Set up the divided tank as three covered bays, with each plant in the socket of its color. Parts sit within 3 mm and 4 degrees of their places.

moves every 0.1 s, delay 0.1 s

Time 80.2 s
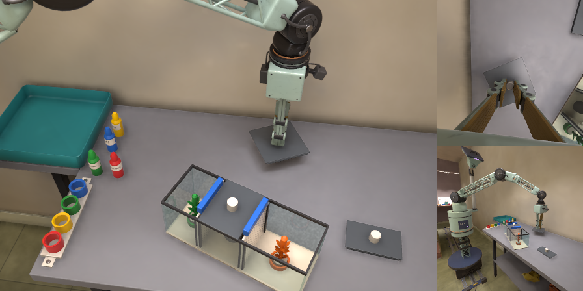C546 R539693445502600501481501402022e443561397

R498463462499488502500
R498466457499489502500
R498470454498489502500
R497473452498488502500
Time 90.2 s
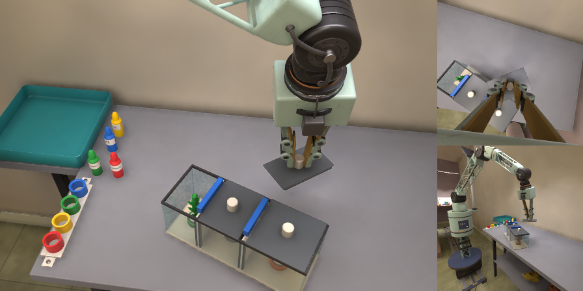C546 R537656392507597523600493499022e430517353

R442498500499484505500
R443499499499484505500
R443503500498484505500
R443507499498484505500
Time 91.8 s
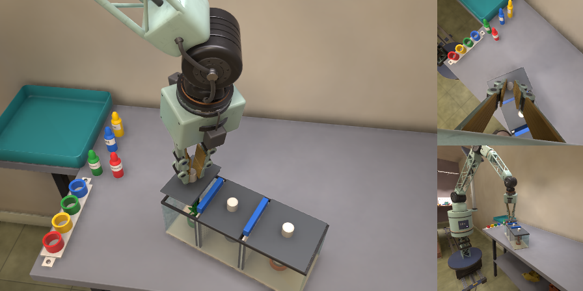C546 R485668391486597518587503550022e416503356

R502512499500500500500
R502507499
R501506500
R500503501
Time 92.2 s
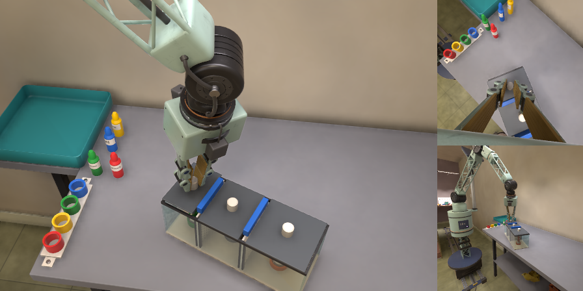C546 R486674391486597518586503550022e419506356

R501501502
R500502501501500499500
R499503499502500499500
R499503499503500499500
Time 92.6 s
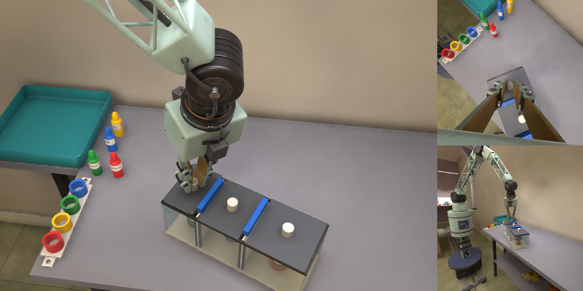C546 R486676392486597518586503551022e420507357

R499502499502500499500
hold
hold
R501501500
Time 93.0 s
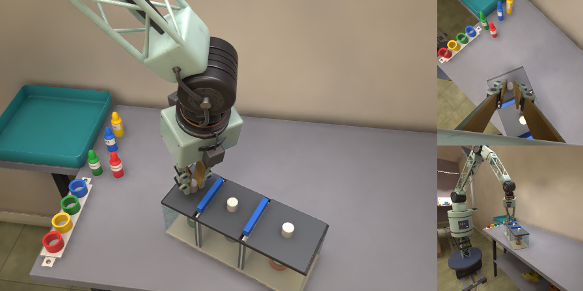C546 R485676391488597521586500550022e419506355

hold
R500501500500500500515
hold
hold
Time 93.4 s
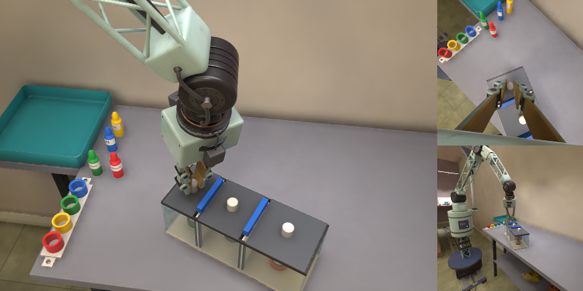C546 R486676391488597521586500551022e420506355

hold
hold
hold
R500499500
R500493500
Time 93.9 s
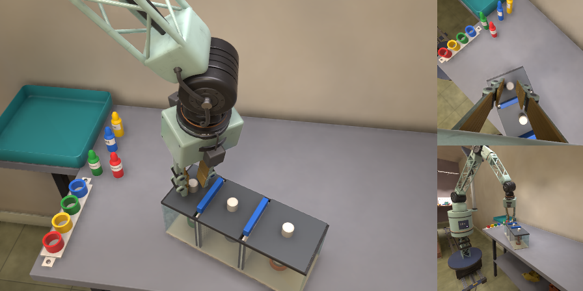C546 R486677391488597521586500551037e420507355

R500486500
R500473500
R500463500
R500457500
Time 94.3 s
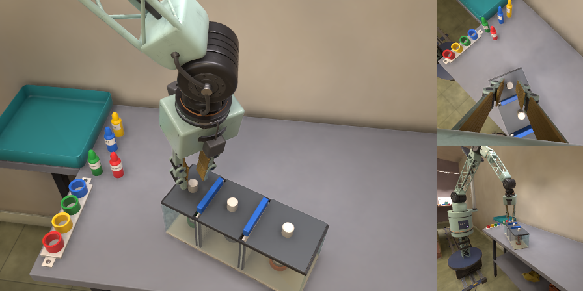C546 R486668391488597521586500551037e416503354

R500460500
R500470500
R500481500
R500492500
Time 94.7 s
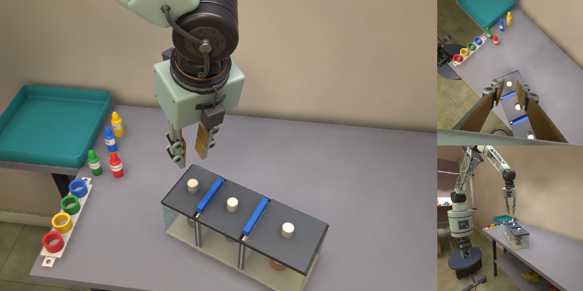C546 R486653391488597521586499551037e408495353

R500498500
hold
hold
hold
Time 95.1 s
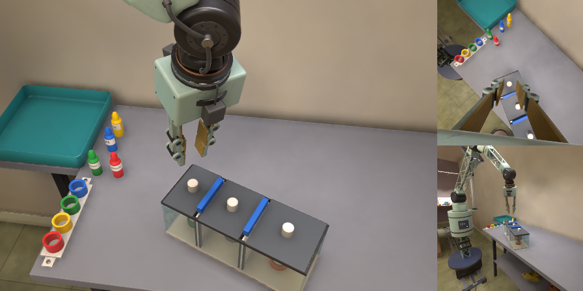C546 R486652391488597521586500551037e407495352

hold
hold
hold
hold
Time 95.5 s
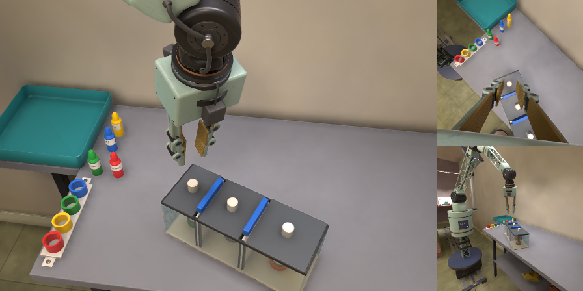C546 R486652391488597521586500551037e407495352

hold
hold
hold
hold
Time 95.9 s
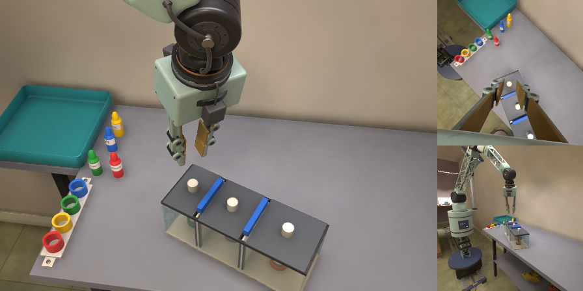C546 R486652391488597521586500551037e407495352

done
